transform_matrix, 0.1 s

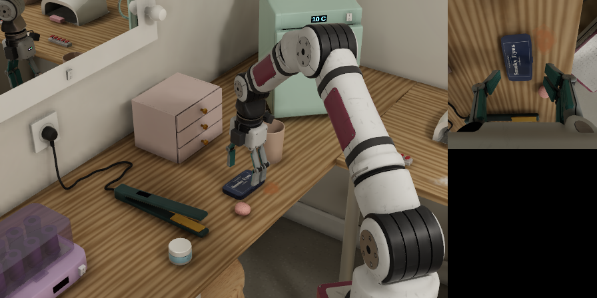R 437 -620 69, 5 -6 -100, -60 80 -8, 82. Camera 728 901 1133, -13 -83 -54, -99 16 -1
matrix: -0.802 -0.595 0.053 0.437 -0.598 0.799 -0.064 -0.620 -0.005 -0.083 -0.997 0.069; gripper: 0.082

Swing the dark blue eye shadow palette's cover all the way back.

matrix: -0.785 -0.616 0.061 0.442 -0.619 0.782 -0.072 -0.625 -0.003 -0.094 -0.996 0.052
